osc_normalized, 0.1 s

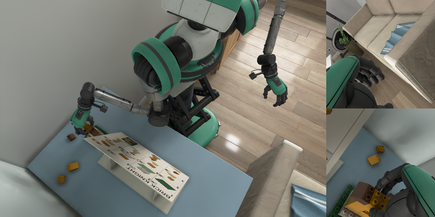R -115 -526 841, -3 0 -100, 26 -97 0, 28, tips 15 24 124, 23 67 126, 6 67 125, -10 43 56, -22 42 51. L 352 269 814, 16 -3 -99, -98 9 -17, 46, tips 15 -17 124, 21 -77 125, 4 -78 125, -12 -78 122, -27 -80 109. Base. Camera 439 -468 1782, -38 27 -89, 64 77 -4

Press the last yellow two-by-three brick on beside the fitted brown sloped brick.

[0.000, 0.001, 0.002, 0.000, 0.000, 0.000, 0.35, 0.000, -0.007, 0.001, 0.000, 0.000, 0.000, 0.000, 0.000, 0.000, 0.000, 0.000, 0.000, 0.000, 0.000, 0.000, 0.000, 0.000, 0.000, 0.000, 0.000, 0.000, 0.05, 0.000, 0.000, 0.000, 0.000, 0.000, 0.000, 0.000, 0.000, 0.000, 0.000, 0.000, 0.000, 0.000, 0.000, 0.000, 0.000, 0.000, 0.000]
